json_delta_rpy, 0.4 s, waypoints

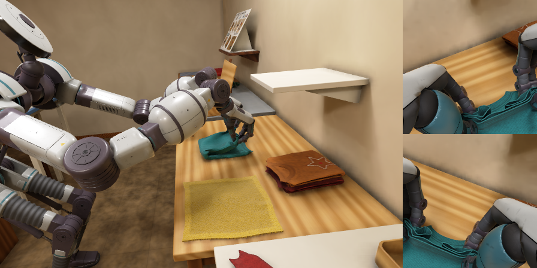R 954 -132 81, -10 26 -96, 99 0 -11, 0, tips 21 48 153, 30 68 154, 6 67 153. L 953 -8 81, -10 -27 -96, -99 1 10, 0, tips 21 -50 153, 31 -69 154, 5 -67 153. Base. Camera 763 -1008 493, 5 92 -40, 99 -8 -7

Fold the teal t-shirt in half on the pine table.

{"right": {"position": {"x": 13.0, "y": 0.5, "z": -22.0}, "rotation": {"roll": 0.0, "pitch": 3.3, "yaw": 0.0}, "thumb": {"thumb_x": 1.5, "thumb_y": 9.8, "thumb_z": -3.3}, "index": {"index_x": -0.1, "index_y": -6.5, "index_z": -2.5}, "middle": {"middle_x": -0.6, "middle_y": 0.4, "middle_z": -0.5}}, "left": {"position": {"x": 14.5, "y": -0.4, "z": -21.3}, "rotation": {"roll": -0.1, "pitch": 3.0, "yaw": -0.1}, "thumb": {"thumb_x": 3.5, "thumb_y": -23.7, "thumb_z": -9.8}, "index": {"index_x": -1.6, "index_y": 15.1, "index_z": -6.4}, "middle": {"middle_x": 0.5, "middle_y": 4.4, "middle_z": -1.8}}, "base": {"forward": 0.0, "left": 0.1, "turn_left": 0.0}}
